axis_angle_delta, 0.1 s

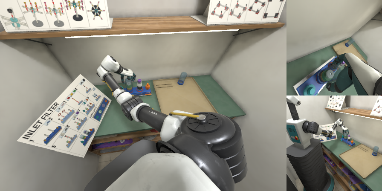R 580 -312 154, 0 0 -100, -12 -99 0, 62, tips 14 7 124, 23 85 125, 6 85 126, -10 42 57, -22 42 51. Base. Head -38 50. Camera 61 -50 669, 49 -39 -78, -62 -79 1

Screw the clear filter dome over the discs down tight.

position: -0.1 -0.1 0.0; rotation: 0.00 0.00 1.00 26.8; gripper: 6.5; thumb: 0.1 -0.1 0.0; index: 0.0 0.2 0.0; middle: 0.0 0.3 0.0; ring: 0.0 -0.1 0.4; little: 0.1 -0.1 0.5
base: 0.0 0.0 0.0
